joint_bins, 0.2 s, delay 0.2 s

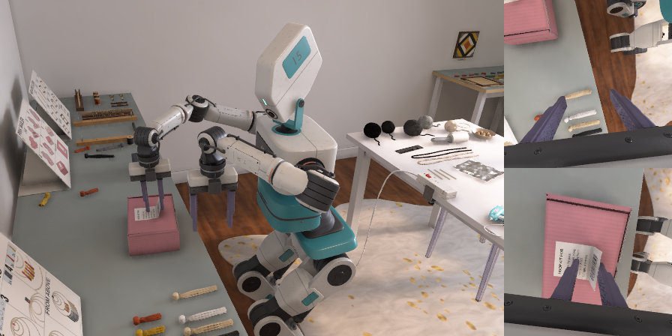R joints 109 3 -105 60 -65 90 -35, 525 -4 104, -5 1 -100, -100 2 5, 36. L joints 140 56 -115 110 121 -98 -41, 381 276 202, 0 0 -100, -100 0 0, 88. Torso joints 195. Base. Camera 577 1277 907, -26 -85 -46, -96 27 4

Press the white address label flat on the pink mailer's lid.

122 116 128 98 130 140 113 108 128 128 128 128 128 128 128 176 128 128 128 128
